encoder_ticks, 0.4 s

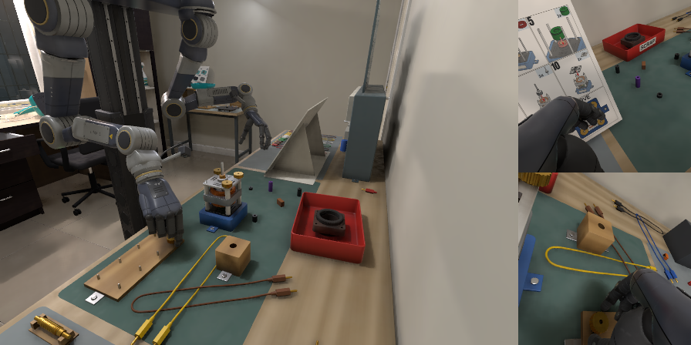R joints -18 -15 10 103 -14 -55 29, 400 -209 826, 0 0 -100, 96 -26 0, 20, tips 15 22 124, 15 71 126, 7 43 74, -9 40 66, -21 39 60. L joints 10 -26 48 113 63 -87 -43, 242 306 903, 1 -42 -91, -100 -2 0, 95, tips 15 8 124, 21 -101 126, 4 -102 125, -13 -102 121, -28 -100 105. Torso joints 685. Base. Camera 855 -502 1202, -53 75 -39, 81 59 2
1844,1880,2163,3222,1883,1421,2377,20,15,22,124,15,71,126,7,43,74,-9,40,66,-21,39,60,2158,1750,2594,3332,2760,1057,1560,95,15,8,124,21,-101,126,4,-102,125,-13,-102,121,-28,-100,105,685,0,0,2048

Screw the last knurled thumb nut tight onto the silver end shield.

1844,1879,2163,3221,1882,1424,2379,12,15,27,124,15,64,126,7,44,74,-9,40,66,-21,39,59,2158,1751,2594,3332,2760,1057,1561,95,15,8,124,21,-101,126,4,-102,125,-13,-102,121,-28,-101,104,685,0,0,2048
